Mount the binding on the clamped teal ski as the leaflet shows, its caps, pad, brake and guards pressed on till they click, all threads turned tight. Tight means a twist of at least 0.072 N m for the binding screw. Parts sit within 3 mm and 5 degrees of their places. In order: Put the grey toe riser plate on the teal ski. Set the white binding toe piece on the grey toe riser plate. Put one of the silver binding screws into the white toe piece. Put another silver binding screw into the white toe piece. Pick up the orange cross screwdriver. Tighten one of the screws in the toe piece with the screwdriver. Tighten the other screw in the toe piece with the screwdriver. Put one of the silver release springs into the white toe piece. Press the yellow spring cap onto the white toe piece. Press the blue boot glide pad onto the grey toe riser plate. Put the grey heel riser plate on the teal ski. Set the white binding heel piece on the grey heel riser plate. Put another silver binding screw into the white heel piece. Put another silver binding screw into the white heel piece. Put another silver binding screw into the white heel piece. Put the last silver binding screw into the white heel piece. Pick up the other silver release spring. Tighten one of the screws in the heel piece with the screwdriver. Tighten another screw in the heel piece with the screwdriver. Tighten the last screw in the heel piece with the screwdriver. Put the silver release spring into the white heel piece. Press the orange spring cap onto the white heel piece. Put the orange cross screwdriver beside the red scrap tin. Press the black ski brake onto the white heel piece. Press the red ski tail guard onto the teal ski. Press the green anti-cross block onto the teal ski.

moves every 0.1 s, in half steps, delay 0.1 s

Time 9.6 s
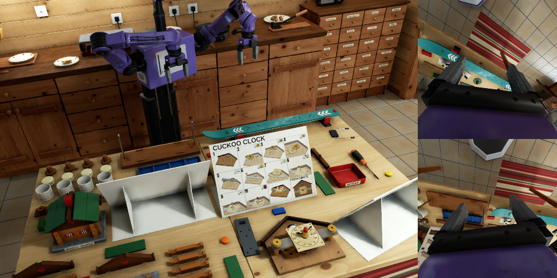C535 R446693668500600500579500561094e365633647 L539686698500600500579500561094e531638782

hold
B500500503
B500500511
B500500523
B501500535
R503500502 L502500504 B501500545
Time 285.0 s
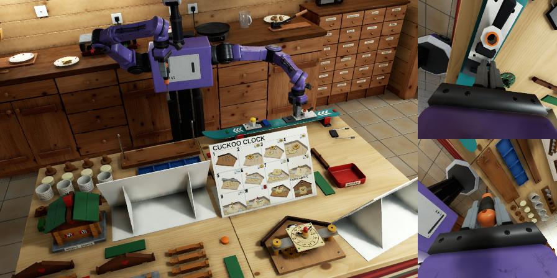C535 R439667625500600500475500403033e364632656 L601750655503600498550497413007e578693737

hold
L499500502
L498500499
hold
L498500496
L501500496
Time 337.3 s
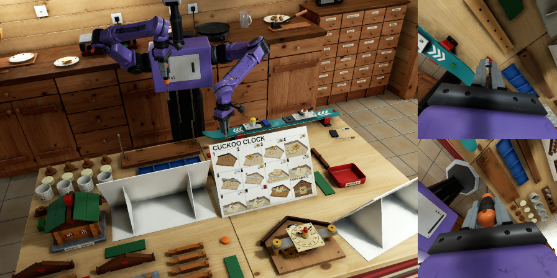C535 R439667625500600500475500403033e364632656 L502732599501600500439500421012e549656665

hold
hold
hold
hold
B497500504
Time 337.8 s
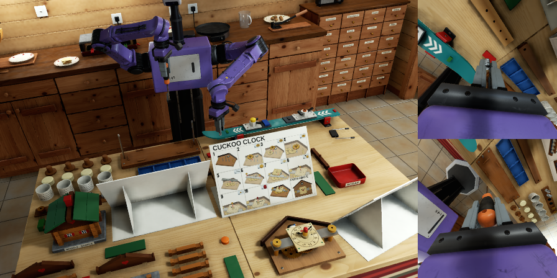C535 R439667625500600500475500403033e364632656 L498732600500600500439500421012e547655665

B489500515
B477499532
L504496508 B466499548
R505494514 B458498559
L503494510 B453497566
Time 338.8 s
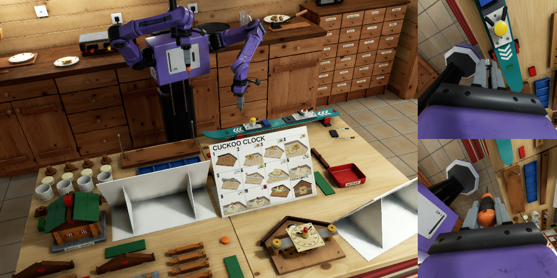C535 R465667662499600500508500400033e383632666 L529732658500600500469500405012e553655735

R479498494 L482494494 B487499514
R487502490 L490498490501502498500 B499500506
B509500510
B518500522
B527500535
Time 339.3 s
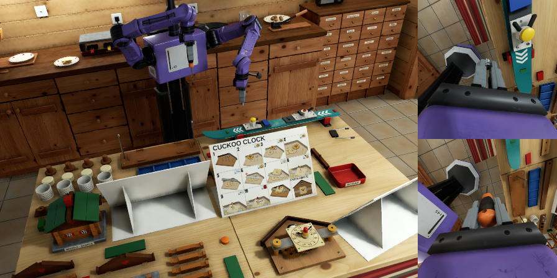C535 R466666669500600500515500401033e386632667 L531731669501600500475500403012e552655747

R503498502 L503500502 B535501545
B542502554
B549503561
L506504499 B554503567
B559504572
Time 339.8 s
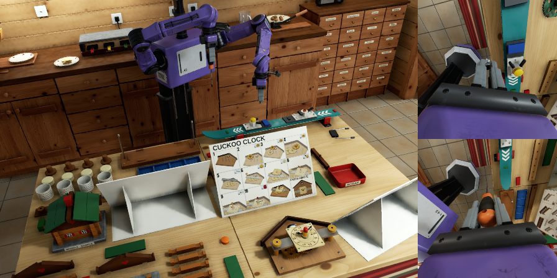C535 R495666660500600500532500405033e416632645 L558731671501600500491500400012e565655752

L503500502500498500500 B562504576
R502498504 B565505579
L502500504 B566505578
B567505577
B564505578
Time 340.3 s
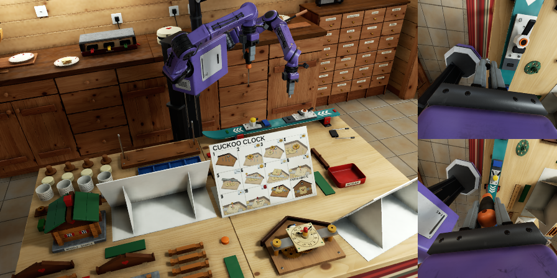C535 R541666654501600501557500418033e474632620 L599729683502600501521500402012e585655765

B562505576
B557504569
B552504562
B546503555
L495496494 B539502546
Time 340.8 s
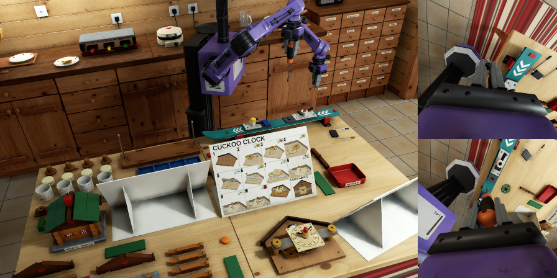C535 R595667666499600500579501438033e542633610 L641731711500600501549500413012e603656781

B532502538
L507506508 B524501530
R500500500 B516501520
R494500491 L496498492 B507501507
L496496489501502498500
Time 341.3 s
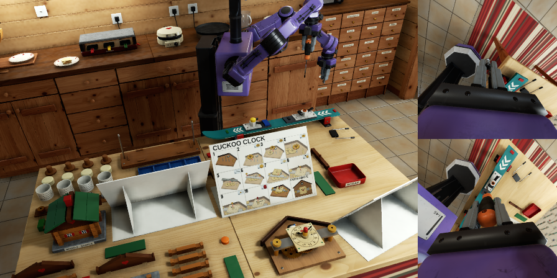C535 R613667675499600499585500448033e562633612 L654732724500600500558500419012e607656788

hold
hold
R508502503 L508506503499500502500
hold
hold
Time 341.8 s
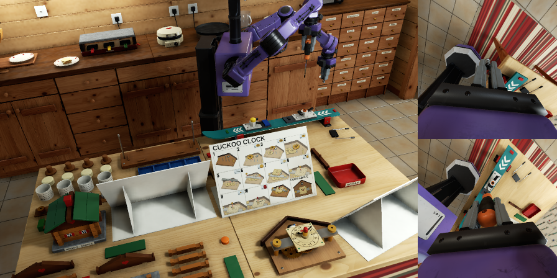C535 R612666674500600500585500448033e562633612 L653731723501600500558500418012e607656787

hold
hold
hold
hold
hold
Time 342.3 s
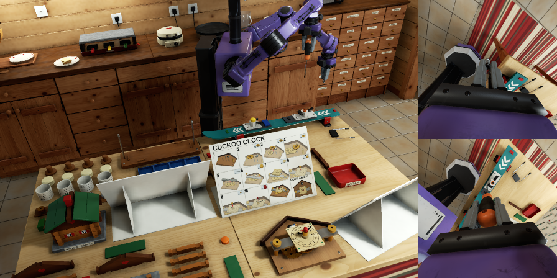C535 R612666674500600500585500448033e562633612 L653731723500600500558500418012e607656787

hold
R497526488500470500500 B500500500
R491552478501442498500
R487574470501418498500
R485580466501410498500
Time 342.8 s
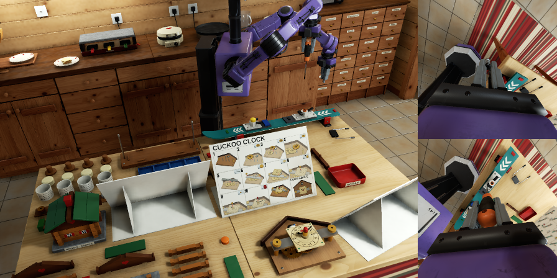C535 R611670673500600500591500460033e562634609 L653731723500600500558500418012e607656787

R485582464500408500500
R485582466502406501500
R484580468502406501500
R484580468502406501500
R483582467502406501500
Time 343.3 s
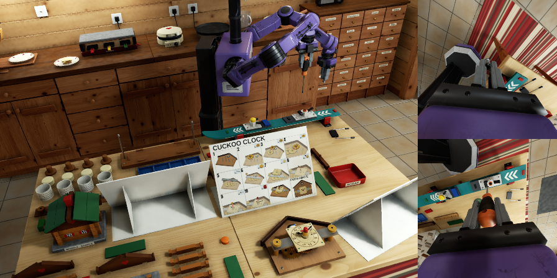C535 R608686666501600501597499524033e560643599 L653731723500600500558500418012e607656787

R484582465502406501500
R483582467502406501500
R484582468502406501500
R486580472502412501500
R489574474502422501500
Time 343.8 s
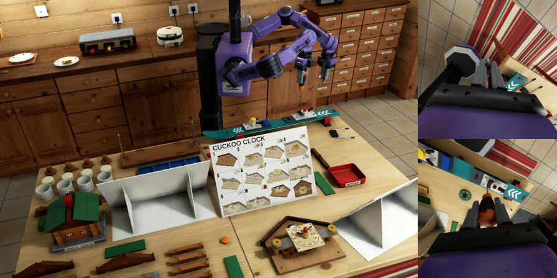C535 R604703659499600502560499580033e556651591 L653731723500600500558500418012e607656787

R492552484502446501500
hold
R501510498
hold
hold
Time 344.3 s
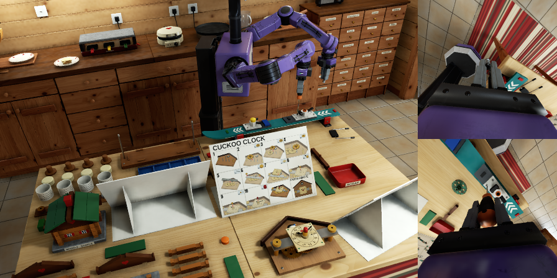C535 R602713655498600502528498596033e554655588 L653731723500600500558500418012e607656787

hold
R501508498
R501516498
R501522498
R501522498500508500500
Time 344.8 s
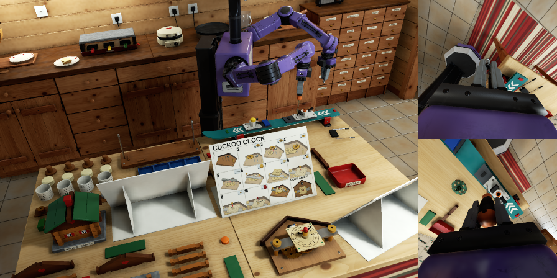C535 R602714655498600502528498596033e554655588 L653731723500600500558500418012e607656787

R503516500500550500500
R503510500499598502500
R503510500499634502500
R504510498499650502500e486516485
R502510497500654500500
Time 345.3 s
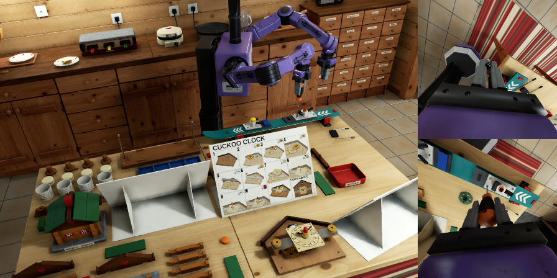C535 R602715655499600502573499568033e554656587 L653731723500600500558500418012e607656787

R502508497500656500500
R501508498500658500500
R501508498500658500500
R503508500500658500500
R503508500500658500500
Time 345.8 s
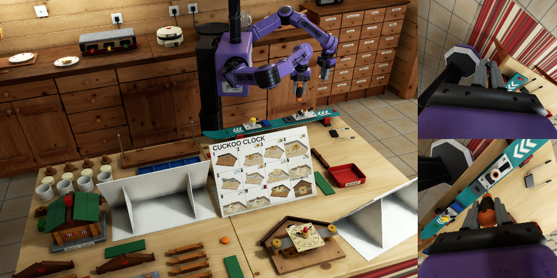C535 R601716655502600502593499464033e554659586 L653731723500600500558500418012e607656787

R503508500500658500500
R502508501500658500500
R502508501500656500500e500510497
R504508501500656500500e502512497
R504508501500658500500
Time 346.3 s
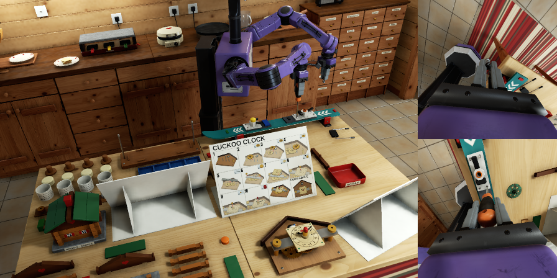C535 R601716655503600500509499400033e555660586 L653731723500600500558500418012e607656787

R504508501500658500500
R504508501500658500500
R504508501500658500500
R506508499499658502500
R506508499500658500500
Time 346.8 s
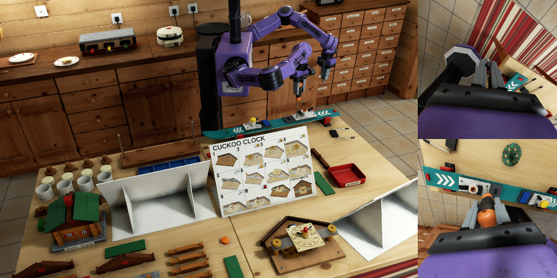C535 R601716656501600497409500459033e558662587 L653731723500600500558500418012e607656787

R506504499500658500500
R506500499500648500500
R506496499502606501500
R504490498502550501500
R503490500500472500500
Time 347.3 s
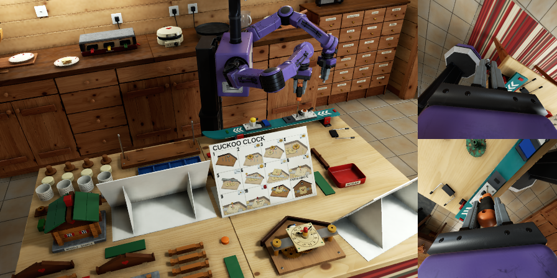C535 R602715656498600498410499543033e559664587 L653731723500600500558500418012e607656787

R500494500500408500500
R500500500500368500500e488488499
R500500500500350500500
R501502498500346500500
R501502498500344500500
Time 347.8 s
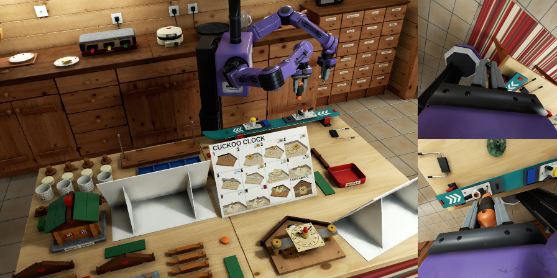C535 R601714656500600498404499474033e558662587 L653731723500600500558500418012e607656787

R503502500500344500500
R501502498500344500500
R504502498500344500500
R502502497500344500500
R504502498500344500500
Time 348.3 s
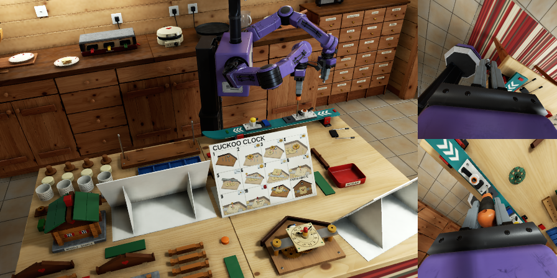C535 R601714655502600499481499402033e556660586 L653731723500600500558500418012e607656787

R503502500500344500500e482498491
R504502498500344500500
R506502499500344500500
R506500499500344500500
R504500501502344501500
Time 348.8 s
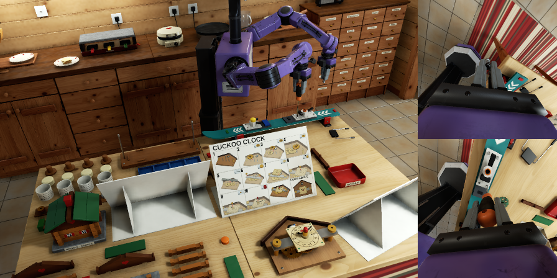C535 R601714655503600501580499440033e554659586 L653731723500600500558500418012e607656787

R504502501502344501500
R504502501500344500500
R504502501500344500500
R504502501500344500500
R504502501500344500500e497496500
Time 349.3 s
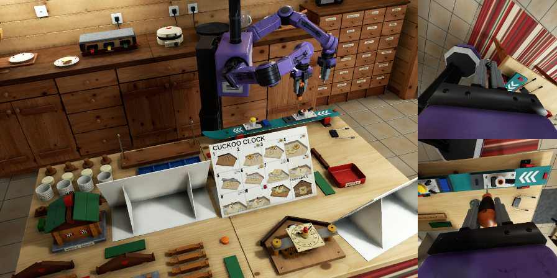C535 R602714655500600503589499546033e554657586 L653731723500600500558500418012e607656787

R504502501500352500500
R504502501500392500500
hold
hold
hold
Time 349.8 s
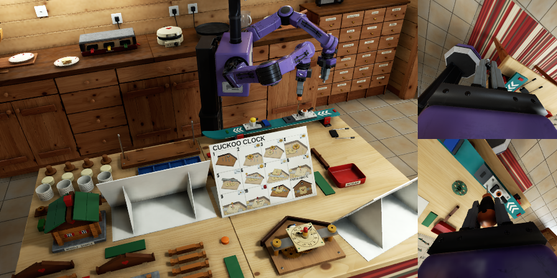C535 R602714655498600502530499595033e555656587 L653731723500600500558500418012e607656787

R503502500500498500500
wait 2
R502504501
R500508500
R500512500
R503516500502508501500
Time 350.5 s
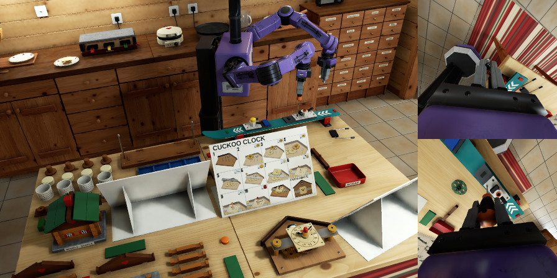C535 R602714655498600501528499596033e555656587 L653731723500600500558500418012e607656787

R503514500500548503500
R504510498500596503500
R502506497499632502500
R501506498500650500500
R501506498500656500500
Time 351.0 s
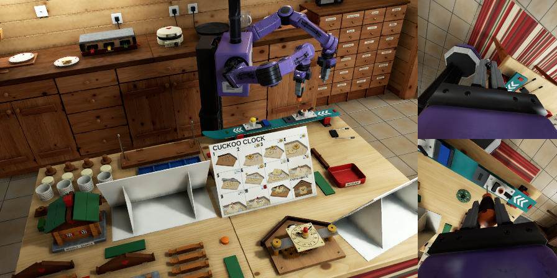C535 R602716655498600502565499576033e555657587 L653731723500600500558500418012e607656787

R501508498500658500500
R501508498500658500500
R501508498500658500500
R501508498500658500500e492514491
R503508500500658500500
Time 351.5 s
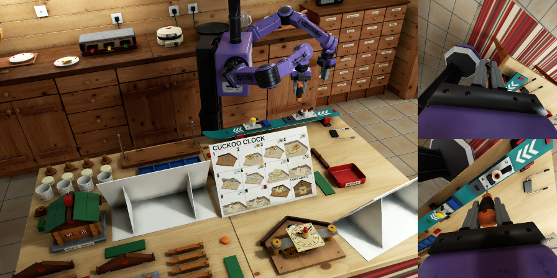C535 R601716655502600503597499475033e554659586 L653731723500600500558500418012e607656787

R503508500502658501500
R503508500500658500500
R502508501499658502500
R502508501499658502500
R503508502499658502500
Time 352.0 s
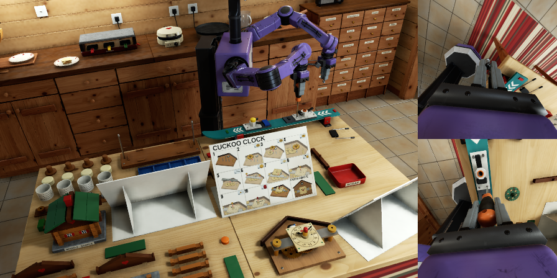C535 R601716655503600500520499402033e555661586 L653731723500600500558500418012e607656787

R504508501500658500500
R504508501500658500500
R504508501500658500500
R504508501500656500500e504516498
R506508499502658501500
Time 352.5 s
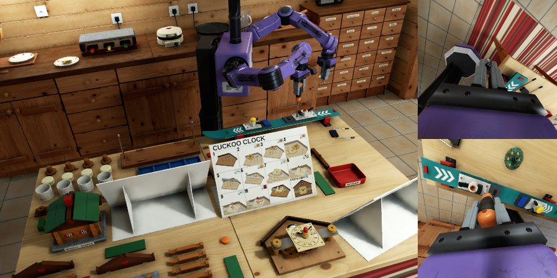C535 R601716656502600497420500439033e557662587 L653731723500600500558500418012e607656787

R506504499502658501500
R506500499502650501500
R504494498500606500500
R503490500500550500500
R503490500499472502500
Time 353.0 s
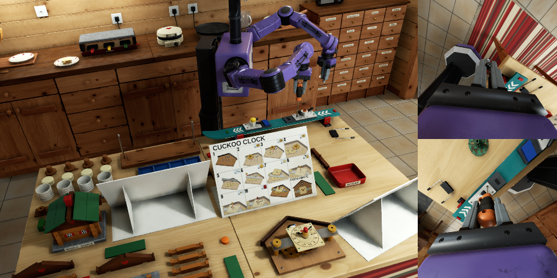C535 R601716656499600498408499539033e559665587 L653731723500600500558500418012e607656787

R502494501500408500500
R500500500500368500500
R500502500500350500500
R501502498500346500500
R501502498500344500500
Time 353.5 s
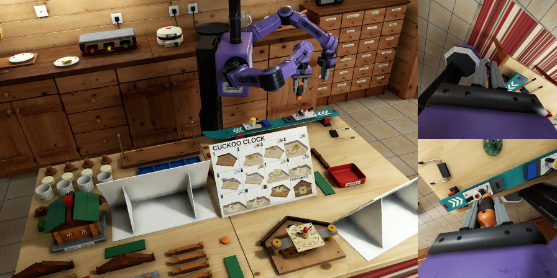C535 R601714656500600497404499473033e558662587 L653731723500600500558500418012e607656787

R501502498500344500500
R501502498500344500500
R504502498500344500500e480496490
R504502498500344500500
R504502498500344500500
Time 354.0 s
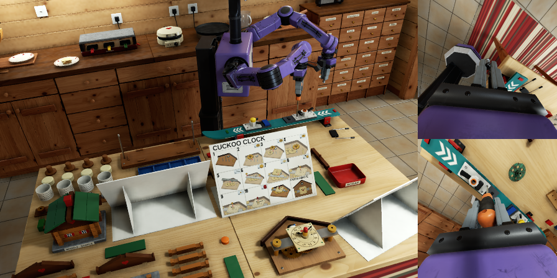C535 R601714655503600498471499404033e556660586 L653731723500600500558500418012e607656787

R504502498500344500500
R504500498500344500500
R504500498502344501500
R504502498502344501500
R504502501502344501500
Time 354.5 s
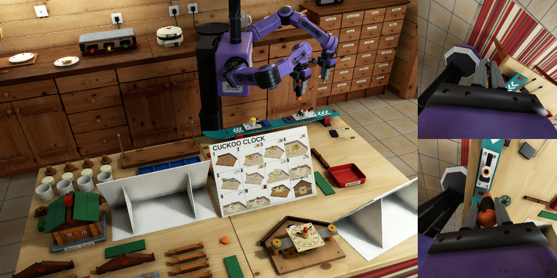C535 R601714655503600501573499432033e554659586 L653731723500600500558500418012e607656787

R504502501500344500500
R504502501500344500500e494496498
R504502501500344500500
R504502501500344500500
R504502501500344500500
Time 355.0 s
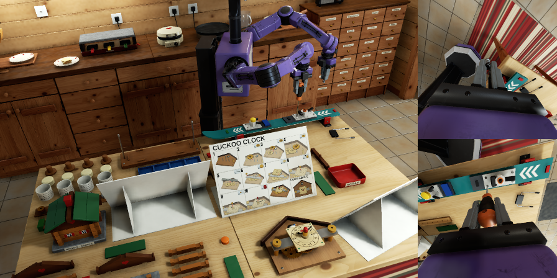C535 R601714655500600503593499536033e554658586 L653731723500600500558500418012e607656787

R503502502500352500500
R503502502502394501500
R504502501502440501500
hold
R503502500
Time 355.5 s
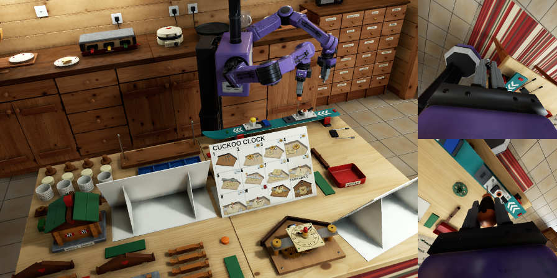C535 R602714655497600502531499595033e555656588 L653731723500600500558500418012e607656787

hold
hold
hold
R503504500
R504508498
R504514498
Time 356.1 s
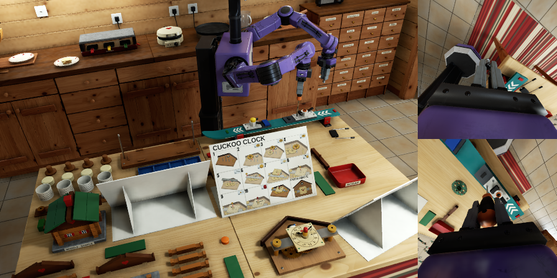C535 R602714655497600502528499596033e555656588 L653731723500600500558500418012e607656787

R503516500500508500500
R503514500500550500500
R503508500500598500500
R501506498500634500500
R501506498500650500500
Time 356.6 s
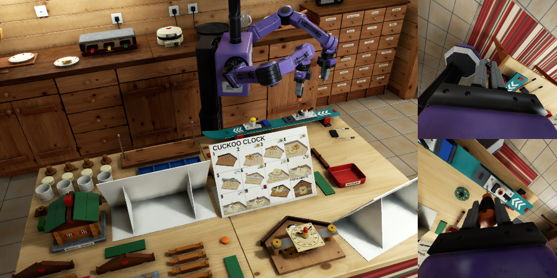C535 R602716655498600502557499582033e555657587 L653731723500600500558500418012e607656787

R501506498500654500500e485516486
R501506498500656500500
R501508498500658500500
R501508498500658500500
R503508500500658500500
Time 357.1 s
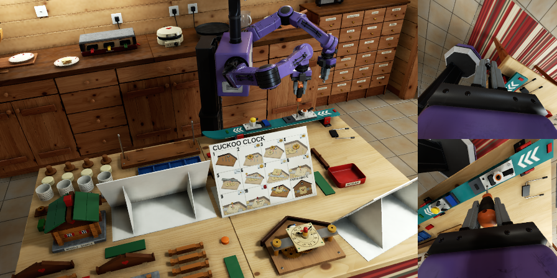C535 R601716655502600503599499486033e554659586 L653731723500600500558500418012e607656787

R503508500500658500500
R503508500500658500500
R503508500500658500500
R502508501500658500500e500510497
R503508502500658500500e504512498
